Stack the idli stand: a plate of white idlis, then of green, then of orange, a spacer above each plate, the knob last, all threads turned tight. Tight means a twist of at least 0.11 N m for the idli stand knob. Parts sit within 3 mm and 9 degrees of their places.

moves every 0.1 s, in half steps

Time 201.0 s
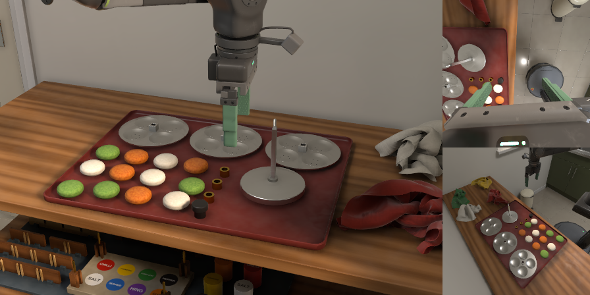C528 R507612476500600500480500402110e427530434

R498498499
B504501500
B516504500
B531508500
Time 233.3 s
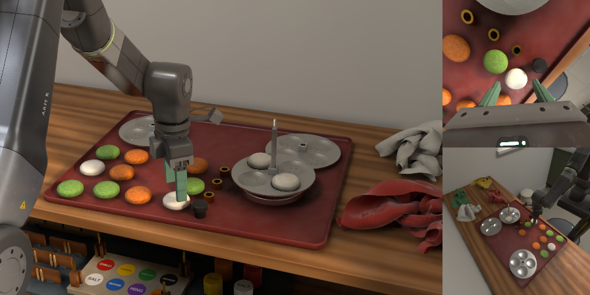C528 R477666514500600500535500406069e442537463

R501500498
hold
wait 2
R500512500
R500526500500502500492
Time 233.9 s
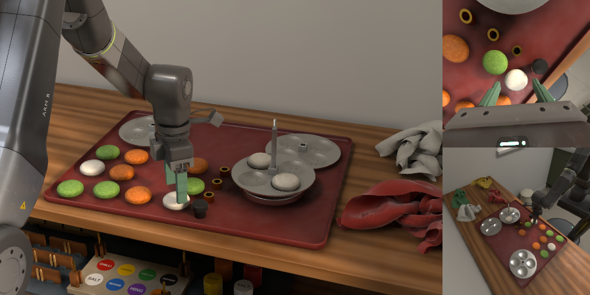C528 R477668514500600500534500406069e442538464

R500530500
R499528497
R499516497
hold
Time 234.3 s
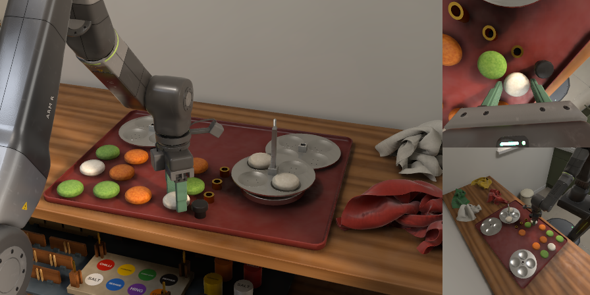C528 R477673514500600500534500406061e444541468

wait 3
R501500498500500500497
R499500497500500500496
R499498497
R501498498500500500497
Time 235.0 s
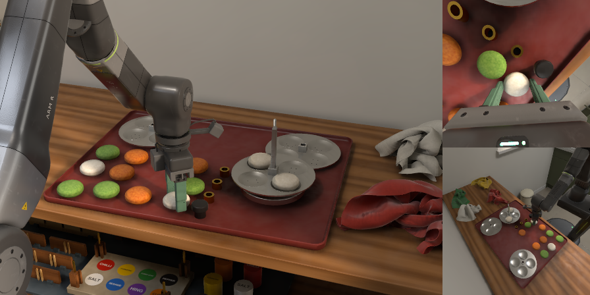C528 R477673514500600500534500406057e444541468

hold
R499500497502500501497
hold
R499500497500500500500
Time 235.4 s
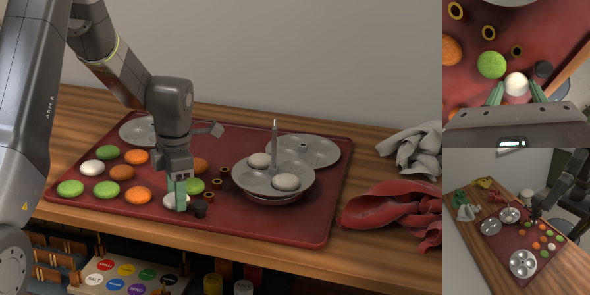C528 R477673514500600500534501406053e444541467

R500490500
R500474500
R505458503
R517446511500498500500
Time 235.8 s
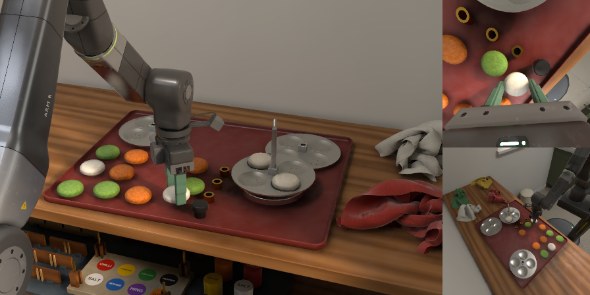C528 R477668514500600500534500406053e443538465

R537446524500494500500
R557452542500492500500
R572460552499490502500
R579464556499490502500
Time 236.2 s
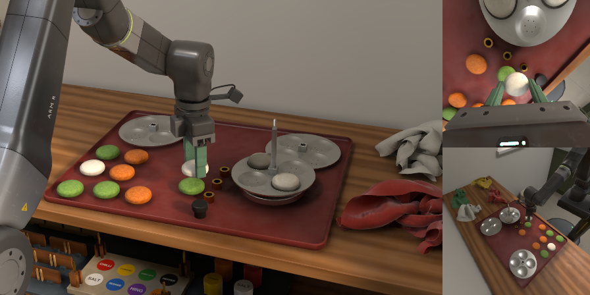C528 R489657523499600500539500408053e447540465

R579468556499490502500
R578470558499488502500
R579474556499488502500
R580478554500488504500
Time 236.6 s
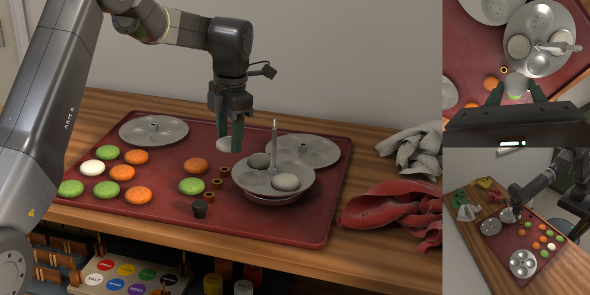C528 R506651536497600498547500412053e457550472

R584482547500488504500
R587490537498490504500
R585504516500496500500
R585524486503504495500
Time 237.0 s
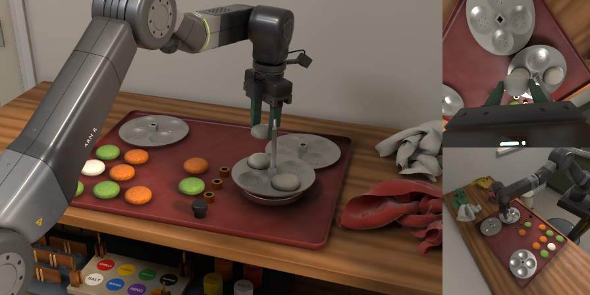C528 R525649544495600497553500415053e468565479

R574538463506510492500
R559550450506512492500
R535550455503508495500
R514542478
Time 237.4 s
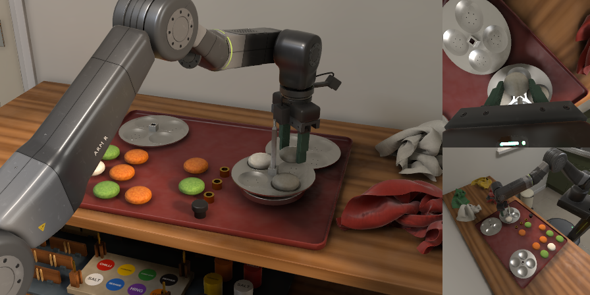C528 R539659535499600500547501412053e476567476

R501528494501502498500
R498510499
hold
hold
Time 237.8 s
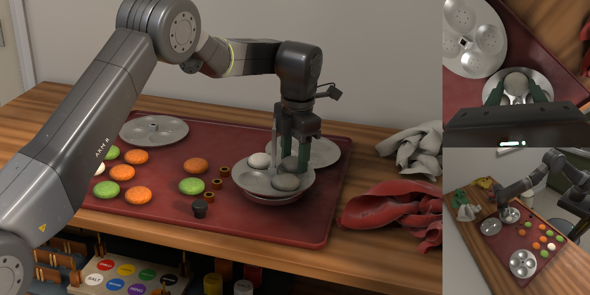C528 R539663535500600501546501411053e476569476

hold
hold
hold
R496498498
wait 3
R498500499498500499500
R496502498498500499510
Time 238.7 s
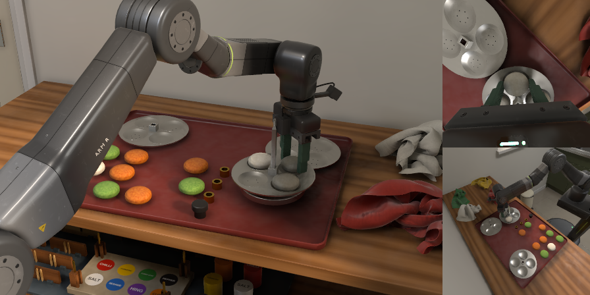C528 R539664535500600500546500411053e476569476

R496502498
hold
hold
hold
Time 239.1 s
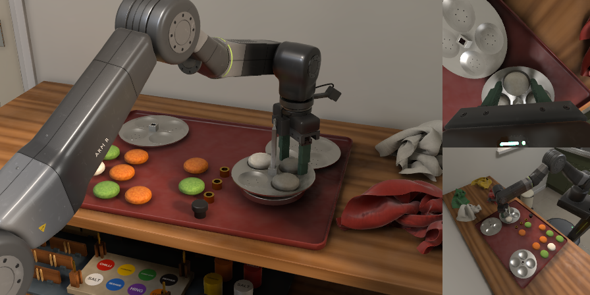C528 R539664535500600500546500411063e476569476

hold
R498496499
R498482499499500502500
R495466497498500504500
R482448488493504512500
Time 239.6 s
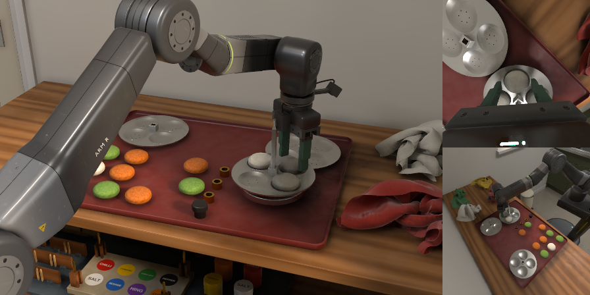C528 R538661535499600499546500411063e476568476

R467438480489510521500
R445446475492514519500
R424460473496514512500
R408474480499512502500
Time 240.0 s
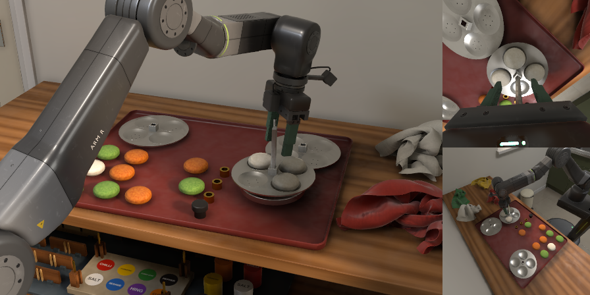C528 R527649530486599495538500407063e472560472

R402488493501510494500
R398496504503508490500
R399500514503504490500
R401504519502504492500
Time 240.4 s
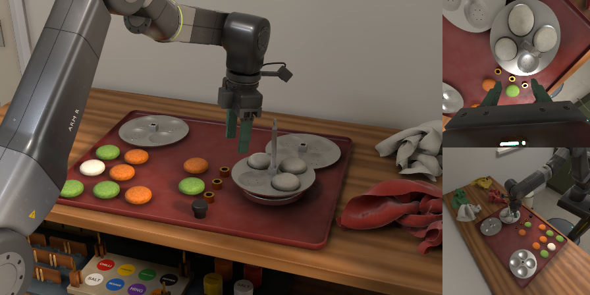C528 R505648531492600497532500405063e457547469

R402506522502504492500
R402506522504502493500
R401508519504502493500
R403510520502504492500
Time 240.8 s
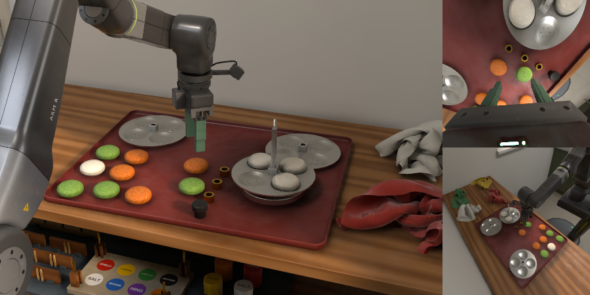C528 R483650536498600499530500404063e444542469

R403510520501504494500
R403514520503504495500
R403516520503504495500
R403516520503504495500
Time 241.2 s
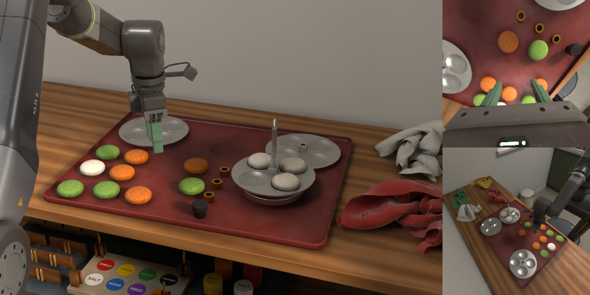C528 R462653541503600500527499404063e432541470

R403516520503504495500
R405518520503504495500
R406522518500504496500
R408524519500504496500
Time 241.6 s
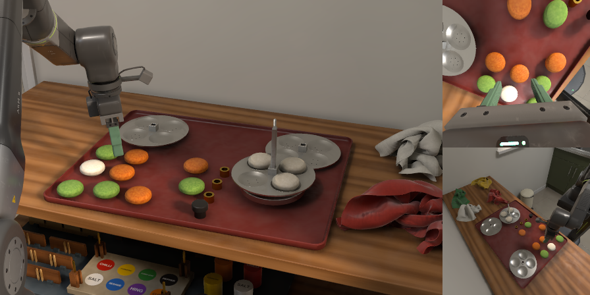C528 R440658546508600501523499403063e420542473

R415524518502504496500
R441524512
R470524505
R489514499500500500500
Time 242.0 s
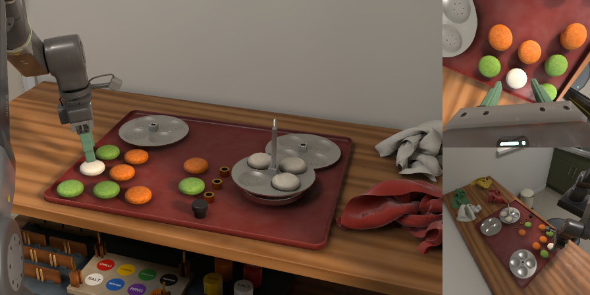C528 R426663549510599501522499402063e412546477

hold
R501498498
R501498498502500501500
hold
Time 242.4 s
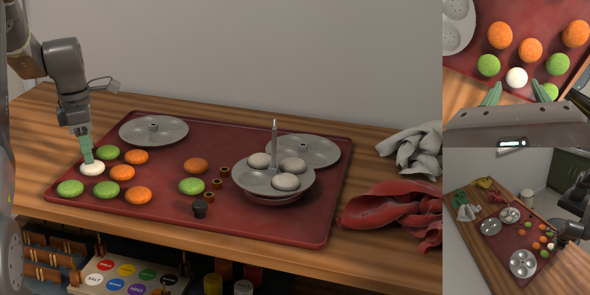C528 R426664549510599502521499402063e412546477

hold
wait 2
R504500497
R506500497
hold
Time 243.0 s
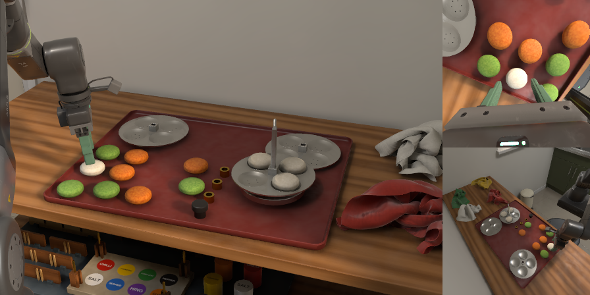C528 R426664549510599502521500402063e412546477

hold
hold
R504516497
R504532497501500498497
R504538497
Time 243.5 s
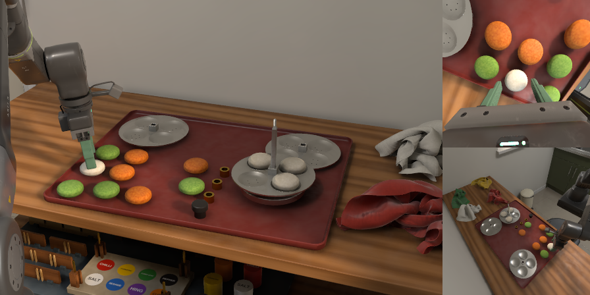C528 R427668549511599502521500402063e412548479

R501534498
R503520499
hold
hold
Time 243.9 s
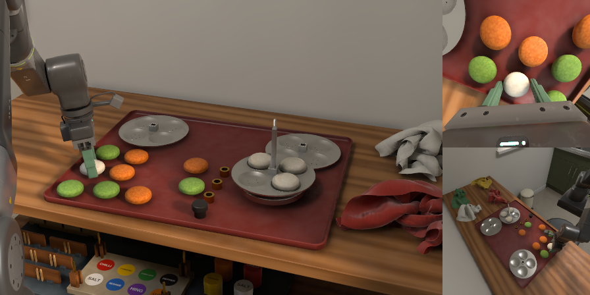C528 R427673549511599502521500402060e412550481

hold
hold
hold
R501498498500500500497
R501498498500500500496
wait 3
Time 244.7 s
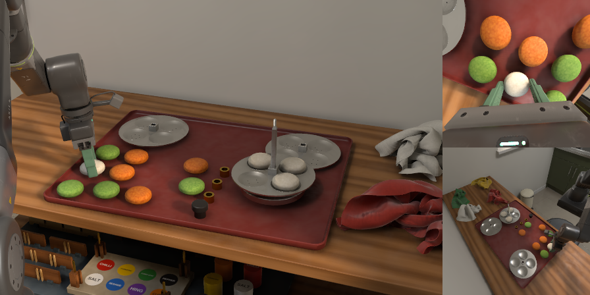C528 R427673549511599502521500402056e412550481

R502498496502500501497
hold
hold
R501490498500500500497
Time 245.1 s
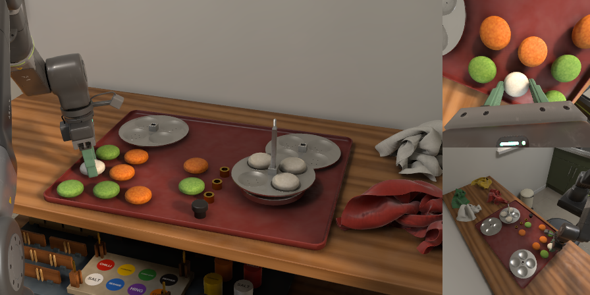C528 R427673548511599503521500402053e412550481

R501474498
R506460497
R520452493500498500500
R546456486500496500500
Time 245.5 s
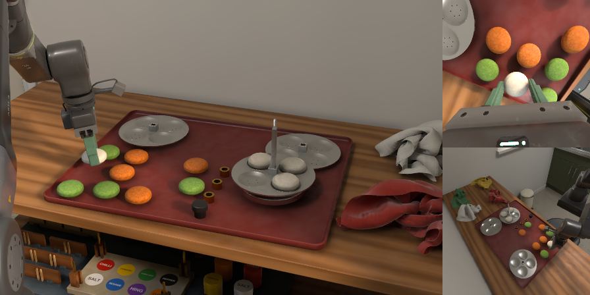C528 R430664548511599503523500403052e413546477

R576468477500494500500
R595480471500494500500
R600486470500492500500
R600490470500492500500
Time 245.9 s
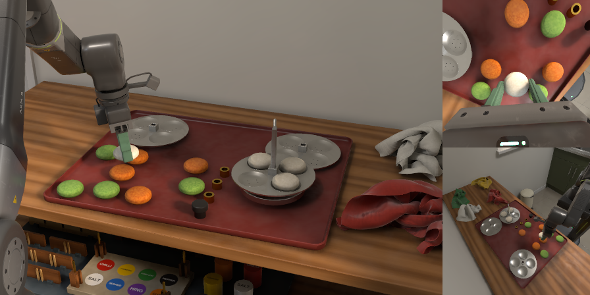C528 R451660542510599503528500404052e423542473

R601492468500492500500
R600494470500492500500
R600494470500492500500
R600492470498492499500
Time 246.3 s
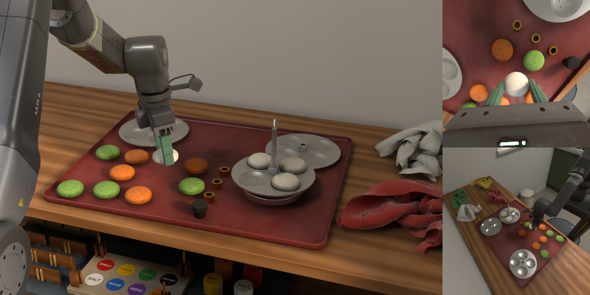C528 R473659536510599504534500406052e435541470

R600492470498492499500
R600494470501492498500
R600494470501492498500
R600494470500490500500
